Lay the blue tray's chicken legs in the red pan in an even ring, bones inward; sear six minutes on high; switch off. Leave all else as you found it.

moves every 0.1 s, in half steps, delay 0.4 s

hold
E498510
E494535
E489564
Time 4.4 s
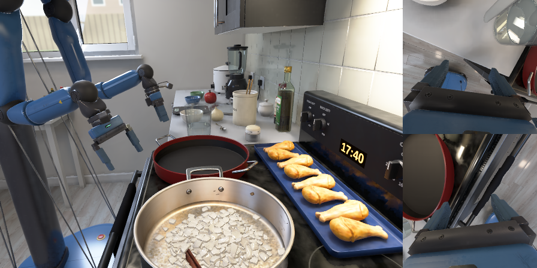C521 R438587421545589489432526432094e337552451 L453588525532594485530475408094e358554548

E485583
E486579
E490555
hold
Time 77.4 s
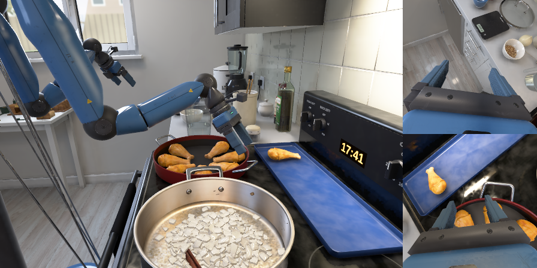C521 R533582427553582478461500408067e429552408 L405548557536575556584500446094e338554481

R545498533501468504500
R534498525502476502500
R516498513502488500500
R504498503500496500500
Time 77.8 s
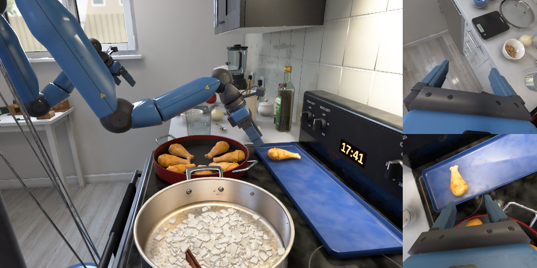C521 R545580436553584493488500401067e440548411 L405548557536575556584500446094e338554481

hold
hold
R512520500
R524540501502502500500
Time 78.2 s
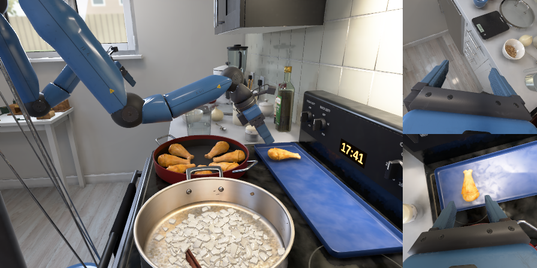C521 R551580441552585502503500400067e447545413 L405548557536575556584500446094e338554481

R527544499
R525538499500502500500
R520534500
R518530501
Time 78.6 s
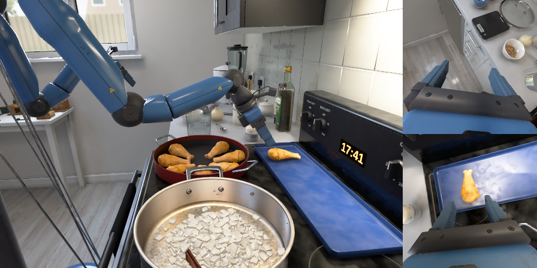C521 R553583441552586502503500400067e447545413 L405548557536575556584500446094e338554481

R516528501
R516526501
R510516500
hold
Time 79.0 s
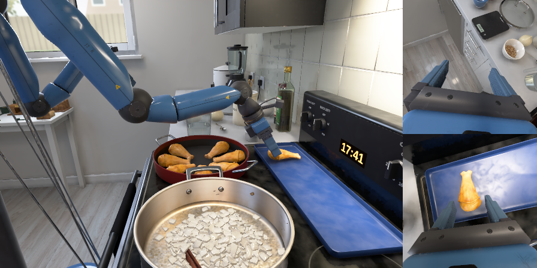C521 R558592441552586501502500400067e452542414 L405548557536575556584500446094e338554481

hold
R500498500500500500496
R500498500
hold
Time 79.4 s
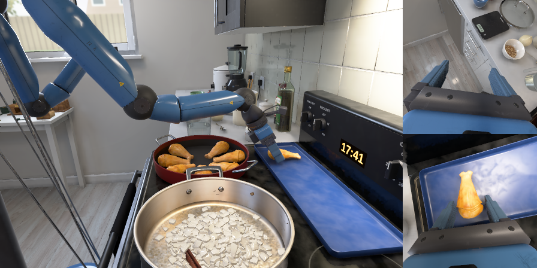C521 R561597441552586501502500400067e455540414 L405548557536575556584500446094e338554481

hold
R500500500500500500496
hold
R498498500500500500496
hold
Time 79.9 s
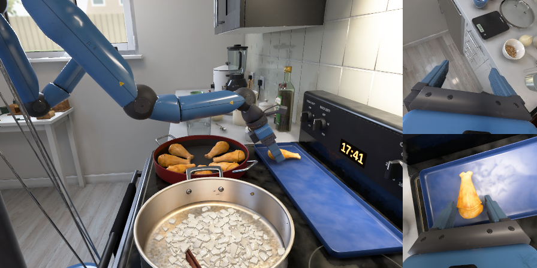C521 R561596441552586501502500400064e455540415 L405548557536575556584500446094e338554481

R500498500500500500496
hold
R500496500500500500496
R498484500
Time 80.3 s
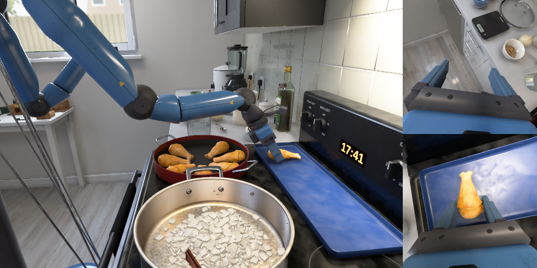C521 R561597441552586501502500400057e455540414 L405548557536575556584500446094e338554481

R496468499500500500506
R492452499
R490440500
R492446500
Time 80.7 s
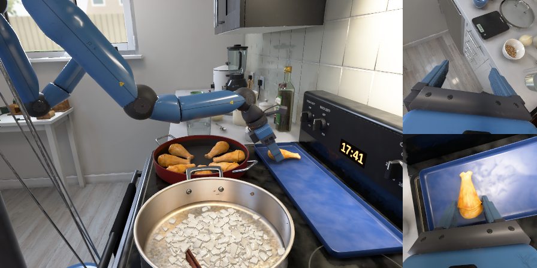C521 R561596441551586501502500400054e455540415 L405548557536575556584500446094e338554481

R494460499
R498480500
hold
hold
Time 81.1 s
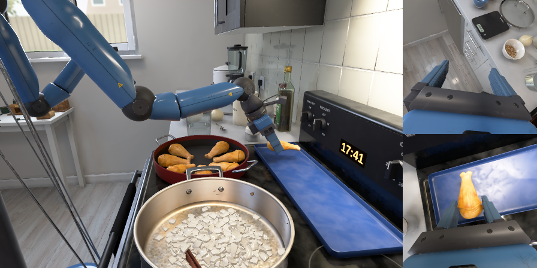C521 R559587441551586501502500400054e454541414 L405548557536575556584500446094e338554481

hold
R487494504502508500500
R472492509502518502500
R459490513503526507500
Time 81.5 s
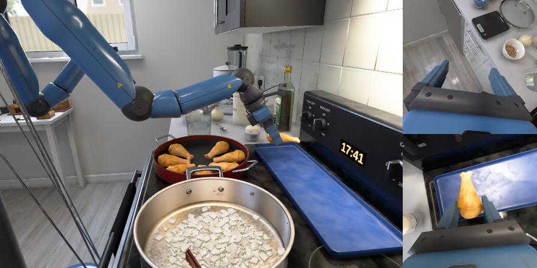C521 R559582441551586501502500400054e454541414 L405548557536575556584500446094e338554481

R452488515505532507500
R448490517505534507500
R448492517505534507500
R448492517506536509500
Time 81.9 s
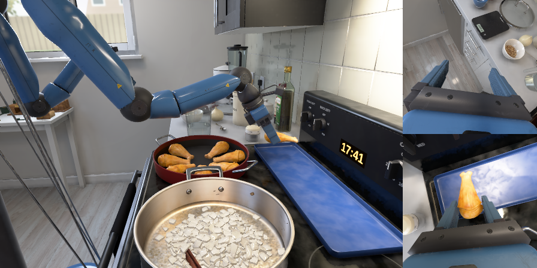C521 R556581442551586499495501400054e452542415 L405548557536575556584500446094e338554481

R448492519508536510500
R448494519509534508500
R447496521507534505500
R447498521509534508500
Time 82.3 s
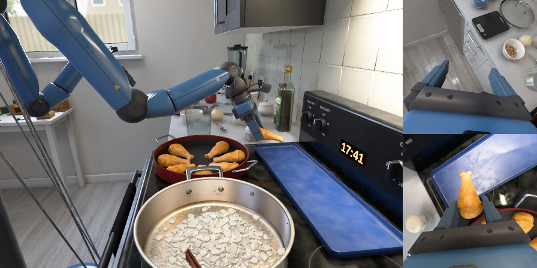C521 R545579445545589490470504405054e448543418 L405548557536575556584500446094e338554481

R447496521511532508500
R447498522511532506500
R447500522511534504500
R447502522511534504500
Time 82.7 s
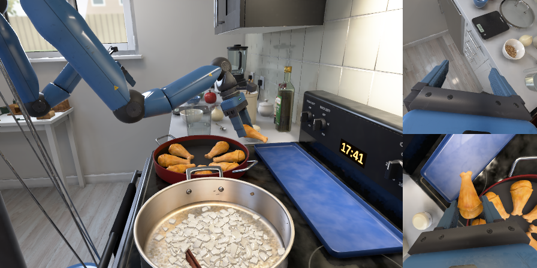C521 R533578449536592485446507416054e445544420 L405548557536575556584500446094e338554481

R449502523511534504500
R449502523513534505500
R447504522513532505500
R449504521511532504500
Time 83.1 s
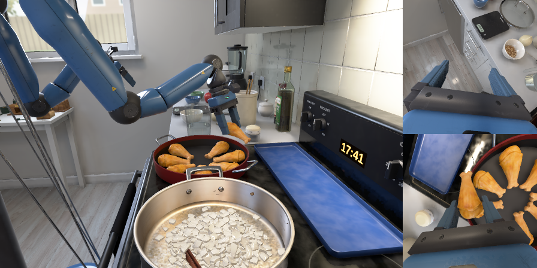C521 R522577454528595484426511434054e442545421 L405548557536575556584500446094e338554481

R451504521512534502500
R452506519512534502500
R452510517511534504500
R459522515506532509500
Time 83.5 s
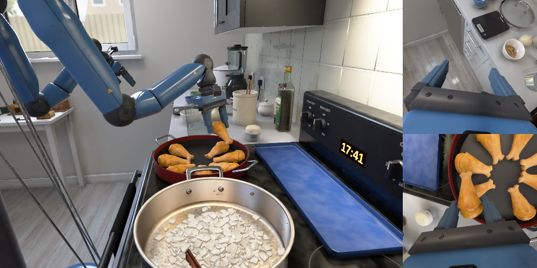C521 R510578459521597487411514456054e437547421 L405548557536575556584500446094e338554481

R463538511500528512500
R476554510493520515500
R488564508486510518500
R495556507490502512500
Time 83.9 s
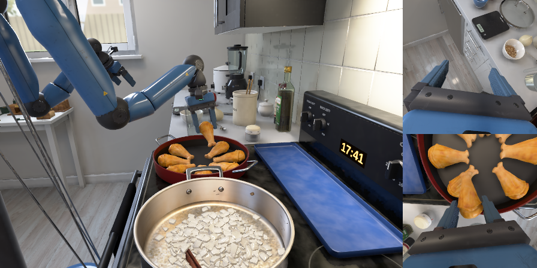C521 R500580464516598491403515482054e433549420 L405548557536575556584500446094e338554481

R497540504495500505510
R498520500500500502509
hold
hold
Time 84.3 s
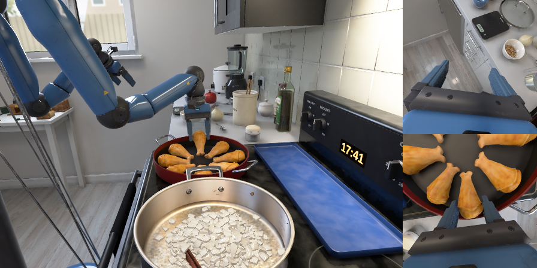C521 R494591466503599484400503497054e434548422 L405548557536575556584500446094e338554481

hold
hold
hold
hold
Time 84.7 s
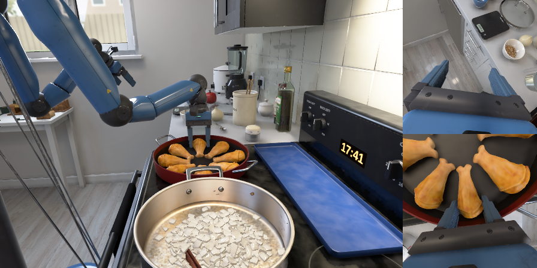C521 R494597467501598482400500497056e435548423 L405548557536575556584500446094e338554481

hold
R503472494503498494500
R510446492506496491500
R530444493502486488500
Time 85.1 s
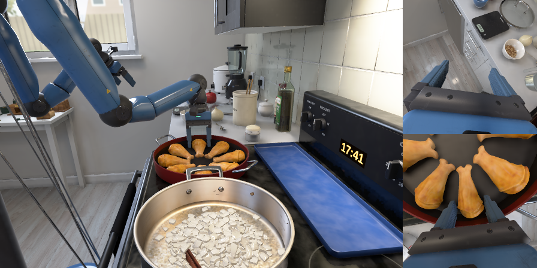C521 R494597467501598483400500497063e434548423 L405548557536575556584500446094e338554481

R552456496496472487500
R565466498492466490500
R567472499487466493496
R566470496483466495500
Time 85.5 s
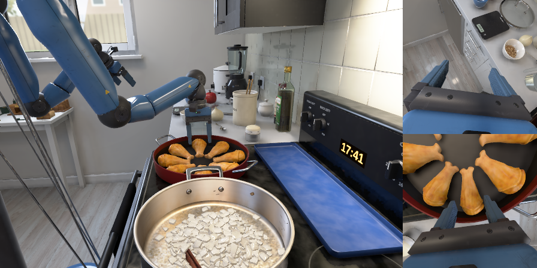C521 R495591466505599485400504495063e434548422 L405548557536575556584500446094e338554481

R564466494481468494500
R564462494479468494500
R562458494479468492500
R562456494480470490500
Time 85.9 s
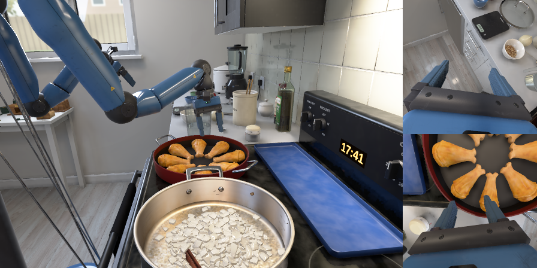C521 R507583465516597482405510472063e439545425 L405548557536575556584500446094e338554481

R562458494480470490500
R562458494481468490500
R562458495482468488496
R562458495482468486500
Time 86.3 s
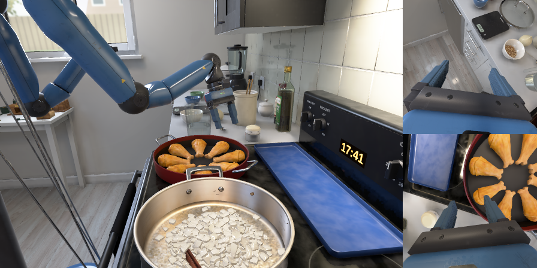C521 R522575464525593472415507448063e447540431 L405548557536575556584500446094e338554481

R562460495485468485496
R564460498487468483500
R564462498487468483496
R563462500487468483500
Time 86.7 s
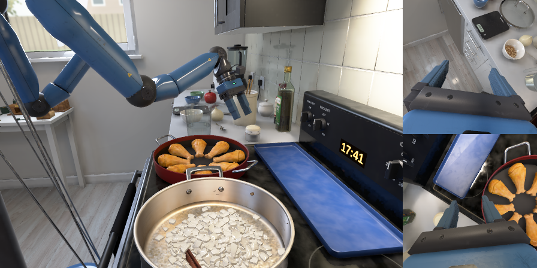C521 R536565462540586466430504428055e452535434 L405548557536575556584500446094e338554481

R563464502489468482496
R565464502492468480500
R563464502492468480496
R562466504494468480500
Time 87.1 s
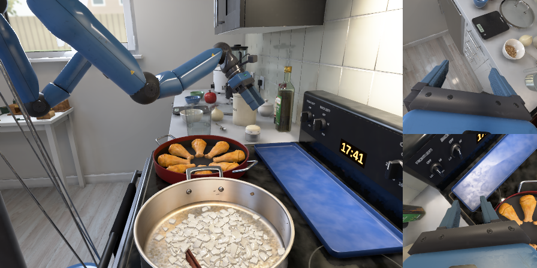C521 R550557462557576469450502413047e455534434 L405548557536575556584500446094e338554481

R560468503495468481496
R552472504497472483500
R540480504498478487496
R522490502501488492500
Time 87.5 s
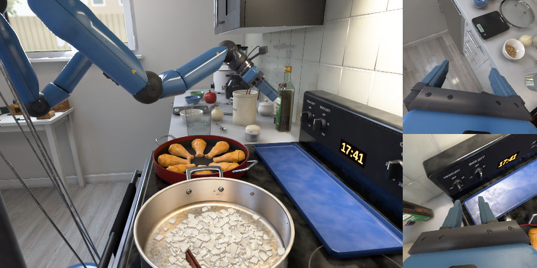C521 R564549462573565479473500404039e457533432 L405548557536575556584500446094e338554481

R506496501
R498498500500500500500
hold
hold
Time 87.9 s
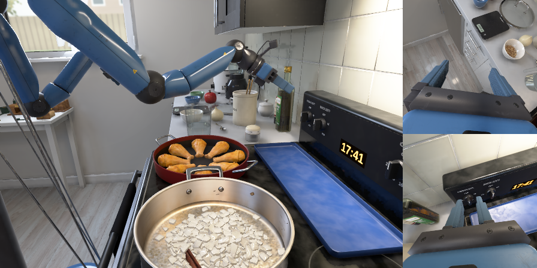C521 R576543463583555494493499400031e460532428 L405548557536575556584500446094e338554481

R500502500500500500497 L500500500
R500510500500500500497e500510500 L500508500e500510500
R500526500e500526500 L500524500e500526500
R498540500500500500497e498540500 L500540500e498538498
